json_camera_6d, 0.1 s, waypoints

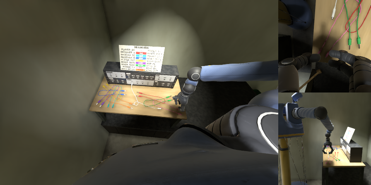R 357 122 842, 6 60 80, 1 -80 60, 22, tips 0 -23 159, 15 21 160, -15 21 160. Head -19 53. Camera 865, 1 -60 -80
{"arm": {"position": [0.357, 0.122, 0.842], "rotation": [-0.998, 0.032, 0.052, 0.006, -0.801, 0.599], "gripper": 0.022, "thumb": [0.000, -0.023, 0.159], "index": [0.015, 0.021, 0.160], "middle": [-0.015, 0.021, 0.160]}, "head": [-0.330, 0.925]}

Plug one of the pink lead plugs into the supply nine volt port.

{"arm": {"position": [0.409, 0.148, 0.836], "rotation": [-0.982, -0.105, 0.157, 0.179, -0.782, 0.597], "gripper": 0.022, "thumb": [0.000, -0.023, 0.159], "index": [0.015, 0.022, 0.160], "middle": [-0.015, 0.022, 0.160]}, "head": [-0.328, 0.923]}
